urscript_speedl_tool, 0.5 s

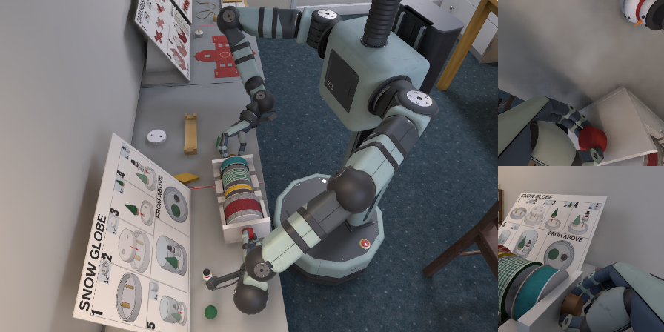R -50 772 668, -5 68 -74, -94 -28 -20, 23, tips 13 21 104, 18 57 105, 3 57 105, -11 52 102. L 1 778 407, -18 0 98, -42 -90 -8, 22, tips 13 -21 104, 20 -56 105, 5 -54 105, -8 -34 54. Base. Camera 839, 0 77 63, 100 0 0

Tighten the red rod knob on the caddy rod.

speedl(in_tool([-0.002, 0.005, -0.001, 0.50, 0.00, 0.50]), a=5) # right
rq_move(229) # right
set_thumb([0.000, 0.000, 0.000]) # right
set_index([0.002, -0.003, 0.000]) # right
set_middle([0.002, -0.002, 0.000]) # right
set_ring([0.000, 0.000, 0.000]) # right
speedl(in_tool([-0.001, -0.002, 0.002, 0.00, -0.01, 0.79]), a=5) # left
rq_move(236) # left
set_thumb([0.002, -0.008, -0.003]) # left
set_index([-0.002, 0.007, -0.002]) # left
set_middle([-0.002, 0.005, -0.001]) # left
set_ring([0.000, 0.000, -0.005]) # left
set_base([0.000, 0.000, 0.000])
